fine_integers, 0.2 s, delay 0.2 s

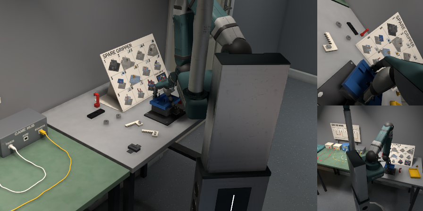R 398 198 81, 14 -14 -98, 72 70 1, 96, tips 14 -9 123, 21 101 126, 4 103 126. Base. Camera -1306 516 1017, 86 -15 -49, -14 -99 6
39819,19814,8074,11474,27224,-1053,9600,1433,-938,12335,2071,10125,12564,378,10295,12597,0,0,0

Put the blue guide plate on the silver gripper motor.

39785,19726,9103,11475,27229,-1079,9600,1538,-843,12435,2123,10440,12472,384,10236,12597,-4,0,1
